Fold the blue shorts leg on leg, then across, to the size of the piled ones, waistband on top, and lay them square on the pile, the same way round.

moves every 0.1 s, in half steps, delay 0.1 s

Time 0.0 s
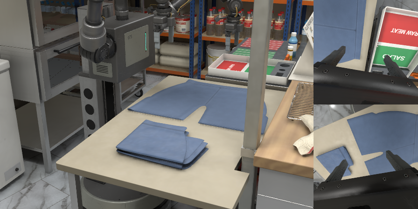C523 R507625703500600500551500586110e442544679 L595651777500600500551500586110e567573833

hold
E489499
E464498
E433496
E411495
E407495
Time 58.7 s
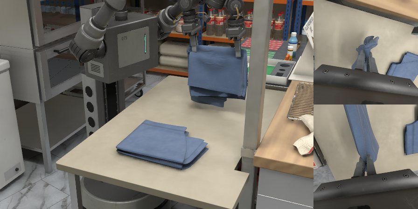C523 R541634711515599493458500409007e469557695 L587635690513599494458500409007e547573754

R490488551500496500500 L492488554500496500500
R489488553 L491488556
R488488554500496500500 L490486558500496500500
R487488556 L490486562
R488486559500496500500 L491486565500496500500e521472574
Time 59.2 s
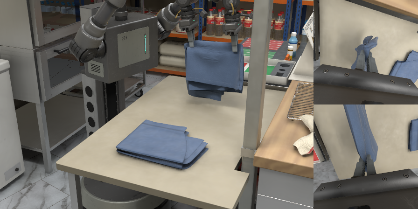C523 R539632722516598493460500408007e469556700 L585632702514599494460500408007e553566766

R488486559 L491486565500496500500e510470573
R487488556502496501500 L490486562e508472567
R488488554 L489488560500496500500e510478564
R489488553502496501500 L491488556e510484559
R489490551 L492490554500496500500
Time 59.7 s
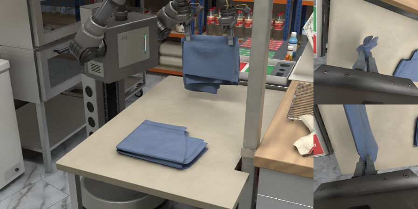C523 R536629738516599494463500407007e469554709 L582629719514599494463500407007e558559787

R490488545500498500500 L494490551
R491490540500498500500 L494490546
R492492528 L495494531502498501500
R495496513 L497496514
hold
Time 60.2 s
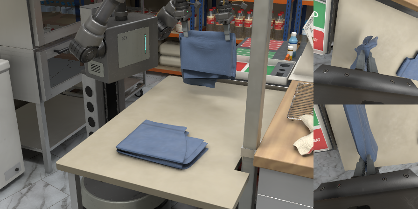C523 R534627747516598494464500407007e468554714 L581627729514599494464500407007e559557796

hold
hold
hold
hold
B500500499
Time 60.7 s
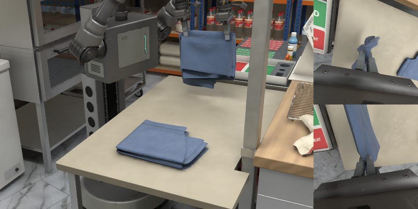C523 R534627747516598494464500407007e468554714 L581627730514599495465500406007e559557796

B500500497
B500500495
B500500493
B500500492
B500500490
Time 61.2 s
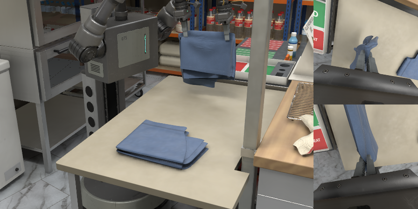C523 R534627746516598494463500407007e467554714 L580627728514599495463500407007e559557794

B500500488
B500500486
B500500486
B500500485
B500500484
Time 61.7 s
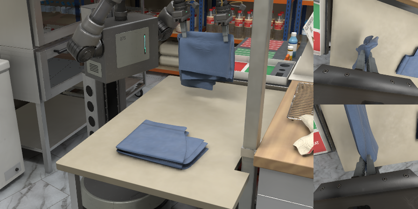C523 R532627742516598493459500409007e464554713 L578627722513599494459500409007e560557789

B500500483
B500500483
B500500483
B500500483
B500500483
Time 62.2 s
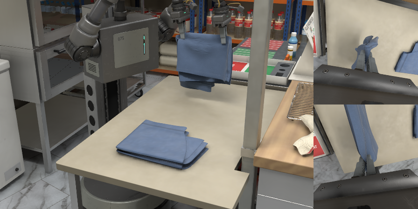C523 R530627736515598492453500412007e459553712 L574627713513599493453500412007e560557780

B500500484
B500500485
B500500486
B500500486
B500500488
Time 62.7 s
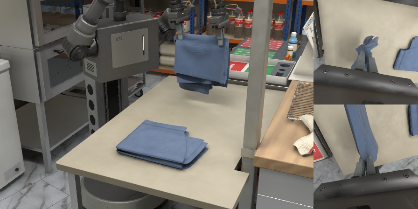C523 R527627732515598491448500415007e456553711 L570627706513599493448500414007e560557775

B500500490
B500500492
B500500493
B500500495
B500500497
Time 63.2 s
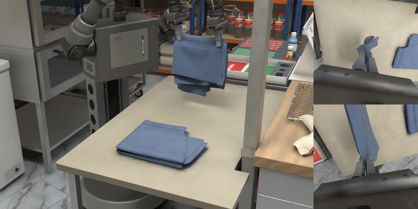C523 R526627729515598491445500417007e454553711 L567627701512599492445500416007e560557771

hold
hold
hold
hold
hold
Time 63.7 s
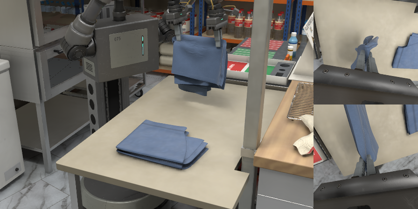C523 R525627728514598490444500417007e453553711 L567627701512599492445500417007e560557770

hold
hold
hold
hold
hold
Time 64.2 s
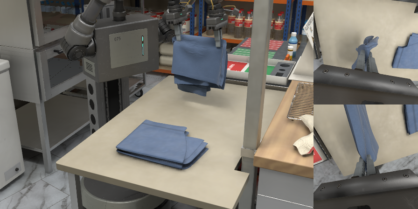C523 R525627728514598490444500417007e454553711 L567627701512599492445500417007e560557770

hold
hold
hold
hold
hold
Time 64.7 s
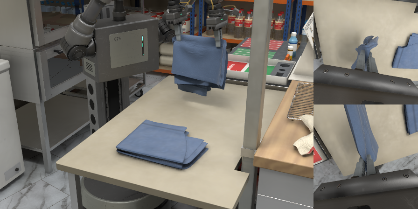C523 R525627728514598490444500417007e454553711 L567627701512599492445500417007e560557770

hold
hold
hold
hold
hold
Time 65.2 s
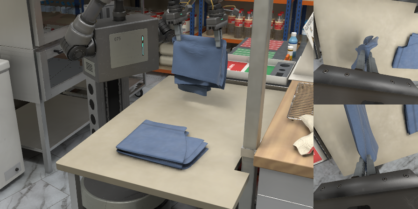C523 R525627728514598490444500417007e454553711 L567627701512599492445500417007e560557770

hold
B498500500
B488500500
B472500500
B459500500
B455500500
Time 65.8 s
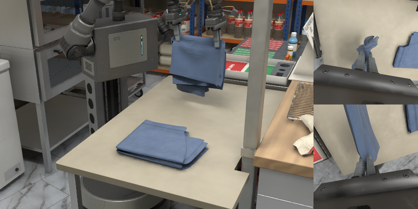C523 R523628731514599491444500417007e450554715 L565628704512599493445500417007e557557775

B459500500
B471500500
hold
B499500493
B502500481
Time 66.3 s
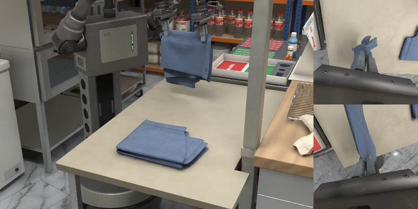C523 R512627748515598490444500417007e440553730 L553626721513599491445500417007e547557788

B501500467
R491496502 L491494502 B500500457
B499500447
L496498497 B500500438
B500500431
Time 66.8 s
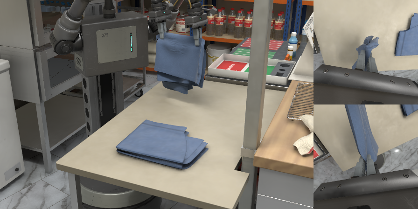C523 R505627737513598489434500425007e432553729 L543627705511599490434500425007e545557774

B500500426
R496498500 B500500425
L496496502 B500500423
B500500427
L500500500 B500500430
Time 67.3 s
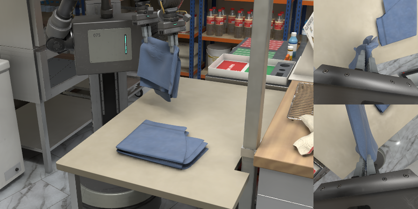C523 R486627719510598486416500446007e413553732 L513627677508599488416500446007e535557744

B500500437
B500500445
B500500455
B500500465
L503498503 B500500477
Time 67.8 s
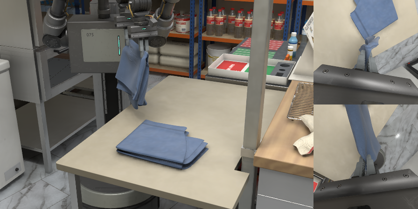C523 R467627709506598484406500466007e399553738 L484627662505599486406500466007e520557722

R503498503 B500500489
L505498502 B505500498
R503500503 B516500501
B528500501
B539500500
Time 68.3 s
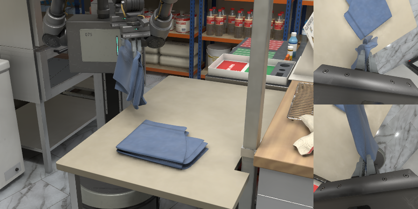C523 R464626705505598483404500471007e397553734 L479626658504599485405500470007e517557712

B550500500
B557500500
B560500500
B562500500
B562500500
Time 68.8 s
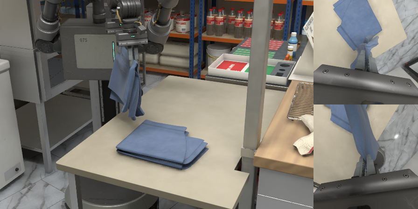C523 R461627674505598483404500471007e394554703 L476627627504599486405500470007e514557681

B558500500
B551500500
B543500500
B532500500
B519500500
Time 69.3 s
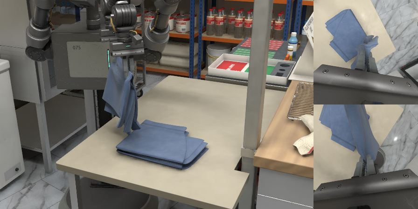C523 R459627647505599484404500471007e392554680 L474627600504599486405500470007e512557658

hold
B501500506
B499500516
R501498502 B500500528
R504500498 B500500538
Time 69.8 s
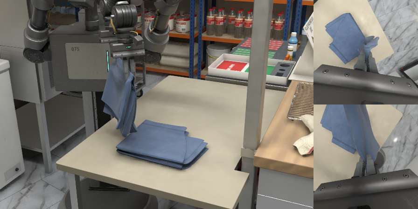C523 R461627645506598484405500468007e394554674 L477627598505599486405500467007e515557657

L506502498 B500500547
B500500555
B500500564
B500500570
B500500574
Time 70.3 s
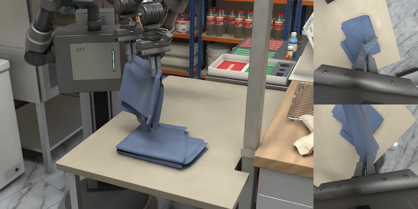C523 R478627653509598485414500449007e408554668 L504627610508599487414500449007e530557678

B500500576
R500498502 L500498502 B500500578
B500500578
B500500577
B500500574
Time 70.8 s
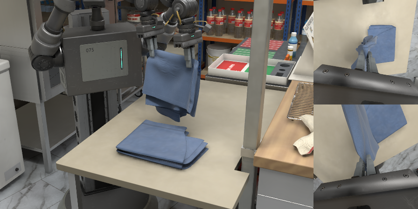C523 R497627669512599488430500428007e423554665 L533627635510599490430500428007e539557704

B500500570
B500500565
B500500558
L498498499 B500500548
B500500539
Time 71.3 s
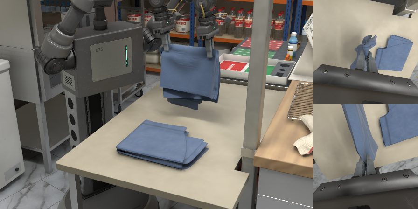C523 R511627689515599491451500413007e440554666 L554627665513599493451500413007e542557733

R497500497 B500500530
L497498497 B500500518
B500500508
R497498497 L498500495
hold
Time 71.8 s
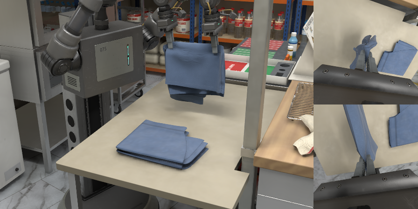C523 R515627697516598493459500409007e447554667 L560627677513599494460500409007e542557744

hold
hold
hold
hold
hold
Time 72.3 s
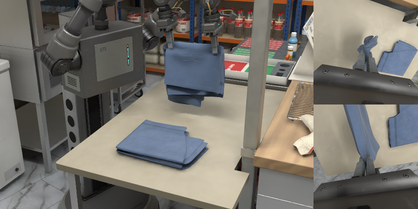C523 R514627697516598493459500409007e447554667 L560627677513599494460500409007e542557744

hold
hold
hold
hold
hold
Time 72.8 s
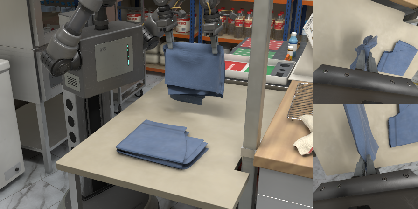C523 R514627697516598493459500409007e447554667 L560627677513599494460500409007e542557744

hold
hold
hold
hold
hold
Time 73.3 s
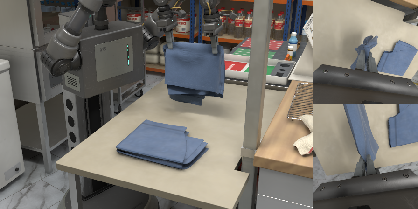C523 R514627697516598493459500409007e447554667 L560627677513599494460500409007e542557744

hold
hold
hold
hold
hold
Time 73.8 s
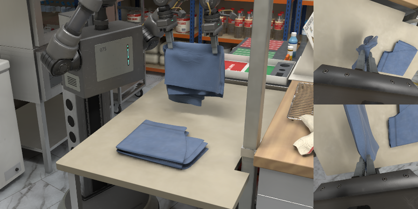C523 R514627697516598493459500409007e447554667 L560627677513599494460500409007e542557744

hold
hold
hold
hold
hold
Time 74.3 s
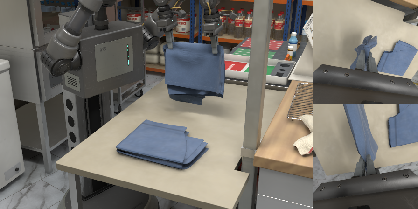C523 R514627697516598493459500409007e447554667 L560627677513599494460500409007e542557744

hold
hold
hold
hold
hold
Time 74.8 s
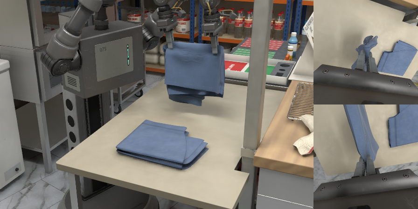C523 R514627697516598493459500409007e447554667 L560627677513599494460500409007e542557744

hold
hold
R497508501 L496508498500502500500
R497520503500502500500e503502499 L495518496
R496526500 L494524493
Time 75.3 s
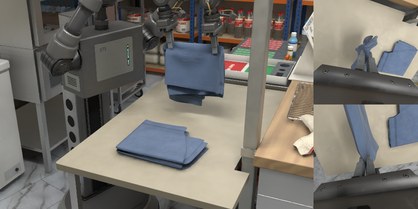C523 R514627697516598493459500409007e447554667 L560628677513599494459500409007e542558744

R495528496 L496526494
R495528491 L495528491
R494530489 L494530489
R491532481 L491532481
R487534475 L487536475
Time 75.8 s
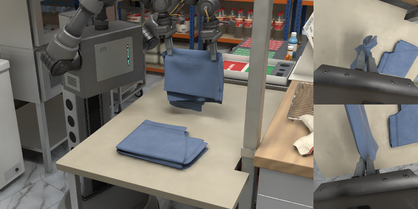C523 R513636695516598493458500409007e449556662 L558635674513599494459500409007e546561741

R484534467 L484536467
R481536460 L482536461
R478538457 L480536458
R479540455 L479540455
R479540455 L479540455
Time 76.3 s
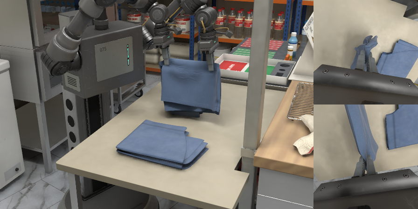C523 R509645686516598493458500409007e449559651 L554645665513599494459500409007e546566730

R477540454 L479538453
R478538453e492510459 L478538453
R478538453 L478538453
R477534454 L479534453
R477530454 L479530455e481516454
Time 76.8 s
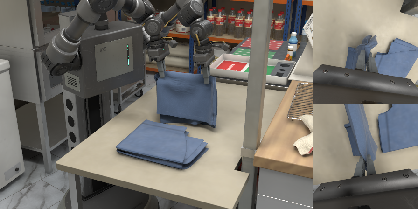C523 R504655674516598493458500409007e448562640 L549655654513599494459500409007e544572718

R477522454 L479522455
R477516454 L478514453
R478510453 L478510453
R478508453 L477508454
R479504455 L480504456
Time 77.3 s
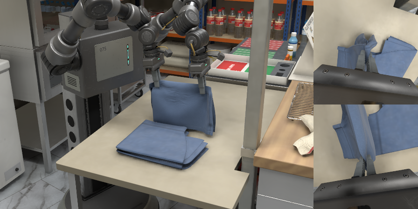C523 R498660663516598493458500409007e443564629 L543660642513599494459500409007e537576706

R480502458 L481502459
R481500460 L481500460498500499500
R482500463e474498480 L482500461
R483500464 L484500462
R484498468 L486500467
